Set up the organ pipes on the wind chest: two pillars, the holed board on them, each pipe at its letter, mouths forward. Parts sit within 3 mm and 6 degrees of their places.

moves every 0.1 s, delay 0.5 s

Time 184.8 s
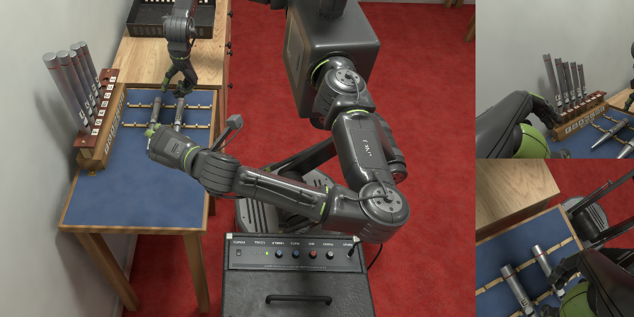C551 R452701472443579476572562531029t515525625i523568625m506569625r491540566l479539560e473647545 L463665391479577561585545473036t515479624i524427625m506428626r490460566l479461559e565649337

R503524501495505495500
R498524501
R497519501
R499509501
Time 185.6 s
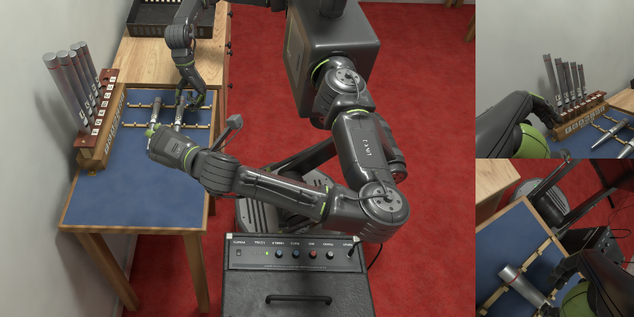C551 R461715472455584470588547501029t515525625i523568625m506569625r491540566l479539560e478660556 L463666391479577561585545473036t515479624i524427625m506428626r490460566l479461559e565649337

R494510497t500507498i500498499m500498499r499501498l500500498
R494512496499501499500t500504499i500499500m500499500r499500500l500500499
R495510497t500503500i500498500m500499500r500500498l500500498
R495509498500500500500t500501500i500499500m500499500r500500498l500500498
R495507498t500497501i500499500m500499500r500500501l500500501
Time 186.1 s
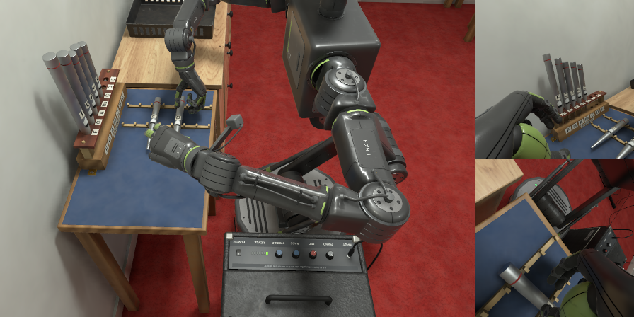C551 R461717472455584469588548501029t515525625i523568625m506569625r491540566l479539560e478661556 L463665392479577561585545473036t515479624i524427625m506428626r490460566l479461559e565649337

R498504499
R500501500t500496500i500501500
Rt500498500
hold
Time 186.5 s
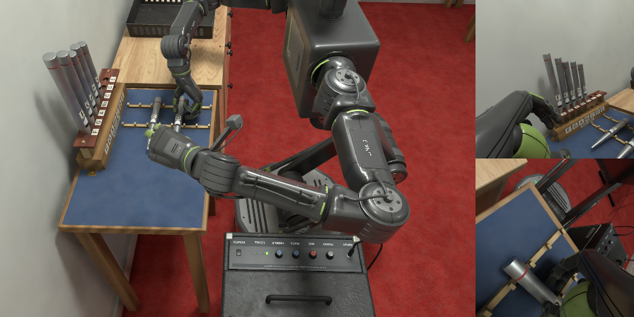C551 R458722470456584469588547500022t515530624i523566625m506567625r490540564l478539558e477664553 L463666391479577561585545473036t515479624i524427625m506428626r490460566l479461559e565649337

Rt500505500i500497500m500496500
hold
Rt500505500i500497500m500495500
Rt500501500i500501500m501500500
Rt501509497i500497499m500497498r500500499l501500499
